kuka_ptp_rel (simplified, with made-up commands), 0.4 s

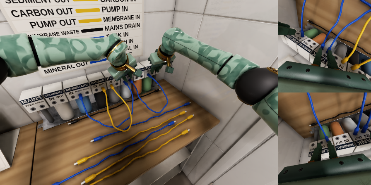R joints 101 18 -76 55 96 -84 40, 755 -135 186, 48 17 -86, -34 94 0, 21. L joints 119 9 -110 69 -110 65 -99, 695 7 184, 51 -17 -84, -43 80 -42, 18. Torso joints 226. Base. Head -5 39. Camera 202 -7 490, 77 -6 -63, -8 -100 0

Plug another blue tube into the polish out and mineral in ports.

R: PTP_REL {A1 1.36, A2 2.19, A3 -1.65, A4 4.31, A5 -0.64, A6 -3.35, A7 10.45}
L: PTP_REL {A1 7.58, A2 1.49, A3 -4.33, A4 11.72, A5 -3.48, A6 11.76, A7 16.96}
L: GRIP(21.5)
